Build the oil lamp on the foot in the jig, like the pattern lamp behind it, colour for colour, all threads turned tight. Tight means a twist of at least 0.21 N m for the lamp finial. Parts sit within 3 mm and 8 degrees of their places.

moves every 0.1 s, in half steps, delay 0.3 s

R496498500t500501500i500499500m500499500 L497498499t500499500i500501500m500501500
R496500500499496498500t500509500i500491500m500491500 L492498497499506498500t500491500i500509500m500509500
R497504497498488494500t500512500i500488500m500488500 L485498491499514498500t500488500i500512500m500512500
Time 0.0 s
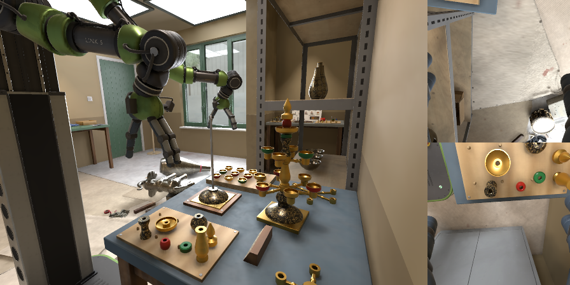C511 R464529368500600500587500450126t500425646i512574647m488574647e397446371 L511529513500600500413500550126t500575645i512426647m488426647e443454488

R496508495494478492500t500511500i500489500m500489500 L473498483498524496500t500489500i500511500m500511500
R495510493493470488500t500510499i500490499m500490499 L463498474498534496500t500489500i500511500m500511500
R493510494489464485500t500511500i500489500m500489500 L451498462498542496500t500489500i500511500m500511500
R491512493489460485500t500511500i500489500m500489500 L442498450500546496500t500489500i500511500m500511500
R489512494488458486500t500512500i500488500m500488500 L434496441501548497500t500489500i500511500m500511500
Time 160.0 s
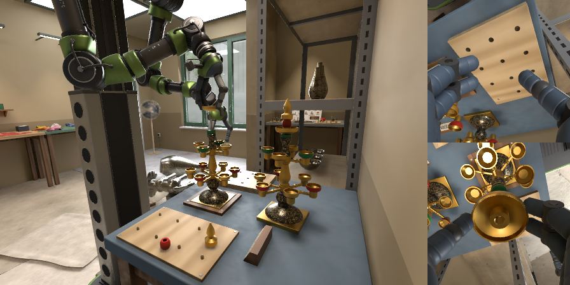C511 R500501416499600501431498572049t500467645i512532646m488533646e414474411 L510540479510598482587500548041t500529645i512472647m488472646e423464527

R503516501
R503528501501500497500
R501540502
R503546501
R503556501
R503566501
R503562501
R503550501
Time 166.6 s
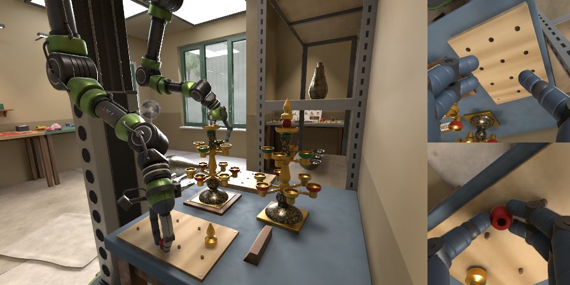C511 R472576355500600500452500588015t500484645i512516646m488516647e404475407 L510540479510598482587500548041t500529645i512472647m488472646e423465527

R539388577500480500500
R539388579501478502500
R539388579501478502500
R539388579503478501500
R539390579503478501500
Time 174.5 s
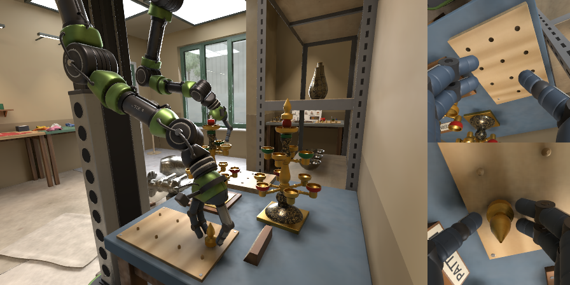C511 R499575357500600500425500566032t500475646i512524647m488524647e423472399 L510540479510598482587500548041t500529645i512472647m488472646e423464527

Rt500506498i500496499m500495499
Rt500510497i500493498m500493498
Rt500507498i500496499m500495499
Rt500507498i500496499m500494499
Rt500508498i500495499m500493499
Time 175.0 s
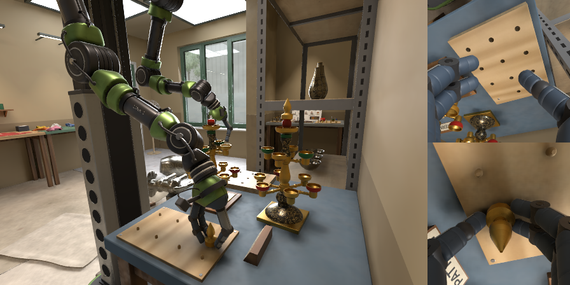C511 R499577357500600500425500566022t500480645i512519646m488520646e425471398 L510540479510598482587500548041t500529645i512472647m488472646e423464527

Rt500509497i500494498m500492498
R505502502
R505476502i500494498
R504444505t500509497
R506414524497494499500i500493498m500491497
R504398546499486498500t500510497
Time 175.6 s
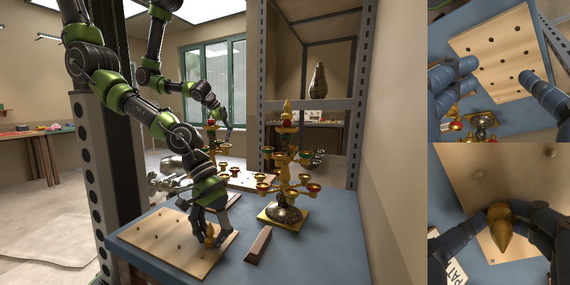C511 R499577357500600500425500566022t500481645i512519646m488520647e425471398 L510540479510598482587500548041t500529645i512472647m488472646e423464527

R503390564500480500500t500511496i500492498m500490497
R504386572500476500500t500512496
R506386576501474502500
R507386575501474502500i500491497
R507386575501474502500
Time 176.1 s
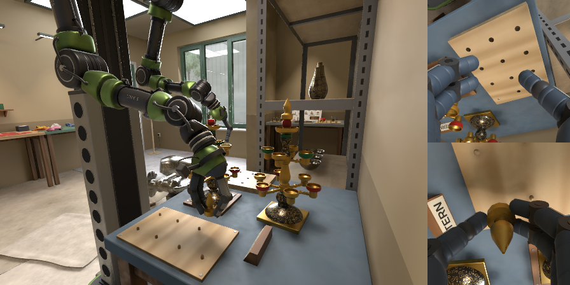C511 R499556365500600499419501559021t500481645i512519646m488520647e411474405 L510540479510598482587500548041t500529645i512472647m488472646e423464527

R505386574500476500500
R503386575500476500500
R503386575501476502500
R506386576501476502500
R506386576503474501500
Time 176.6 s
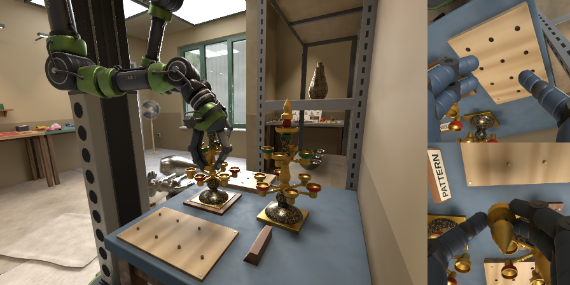C511 R499535379500600499411501546021t500481645i512519646m488520647e404475408 L510540479510598482587500548041t500529645i512472647m488472646e423464527

R507390579503474501500
R506396586501474502500
R507416601501472502500
R506436612500472500500
R506466608500474500500
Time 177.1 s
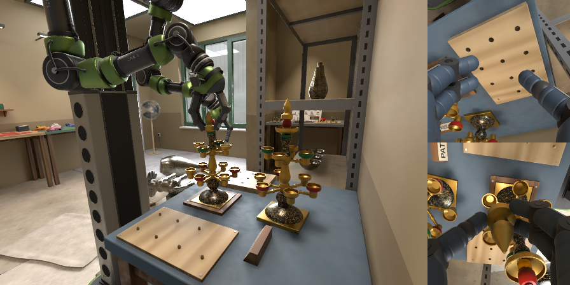C511 R500512394501600499405501530021t500481645i512519646m488520647e402475408 L510540479510598482587500548041t500529645i512472647m488472646e423464527

R505488595502480499500
R505500563503488501500
R506504534
hold
hold
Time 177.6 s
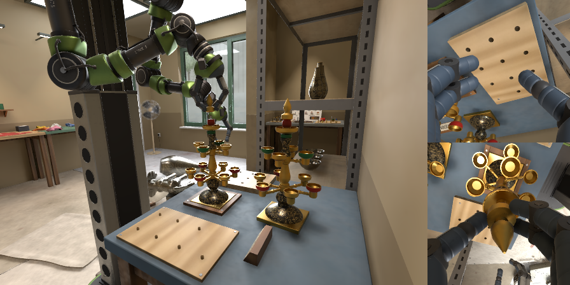C511 R500502414501600499401501513021t500481645i512519646m488520647e405475408 L510540479510598482587500548041t500529645i512472647m488472646e423465527

hold
R503504501
hold
hold
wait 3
R503516497500498500500
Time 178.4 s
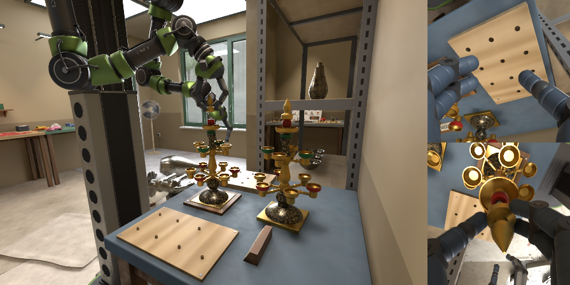C511 R500502416500600500401500512021t500481645i512519646m488520647e406475409 L510540479510598482587500548041t500529645i512472647m488472646e423464527

R504526494
R505526496
hold
R504508500
hold
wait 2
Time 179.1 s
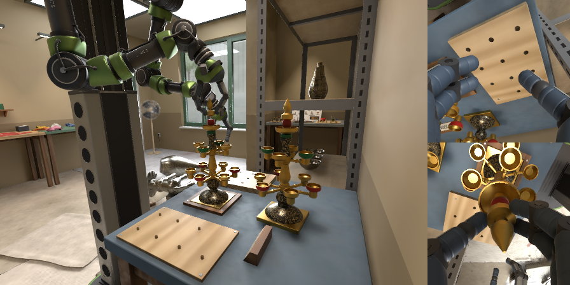C511 R500505416500600500401500511021t500481645i512519646m488520647e405475408 L510540479510598482587500548041t500529645i512472647m488472646e423464527

R503506501
R503510501
R503514501499500503500
R503518501
R503516501
R503502501500500500500
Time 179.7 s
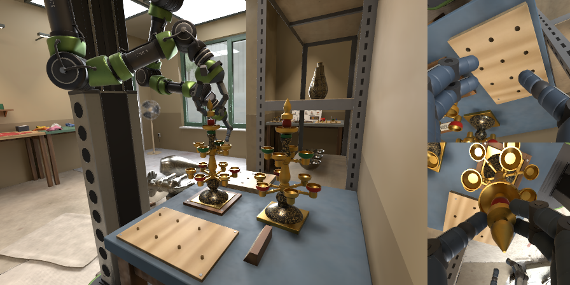C511 R500506416501600500401501511021t500481645i512519646m488520647e404475408 L510540479510598482587500548041t500529645i512472647m488472646e423465527

hold
hold
hold
hold
hold
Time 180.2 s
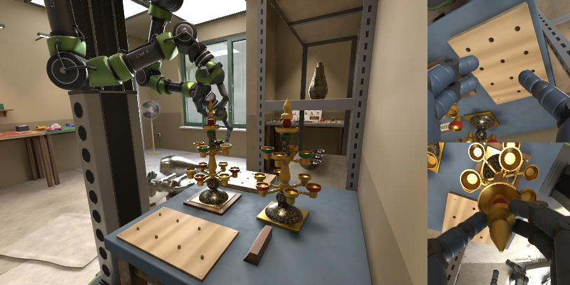C511 R500507416500600500401500511021t500481645i512518646m488519646e405475408 L510541479510598482587500548041t500529645i512472647m488472646e423465527

R502502499501544502500
R502502499501588502500t500510496i500493497
R502502499500624500500t500510497i500494498m500492498
R504502498497638499500t500509497
R504502498497644499500t500510497
R504504498497642499500t500508497i500496498m500494498
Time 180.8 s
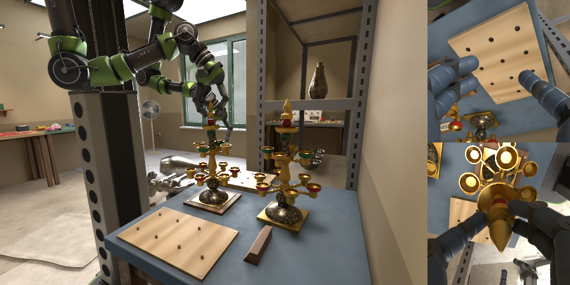C511 R500507416499600500404499528021t500480645i512518646m488519646e406475409 L510540479510598482587500548041t500529645i512472647m488472646e423464527

R504502498497618499500t500503499i500498499m500498499
R504502498497582499500t500499500i500501500m500501500
R504502500498510501500t500497500i500502500m500501500
R504502500498440501500t500496500i500503500m500502500
R505504502498390501500i500502500
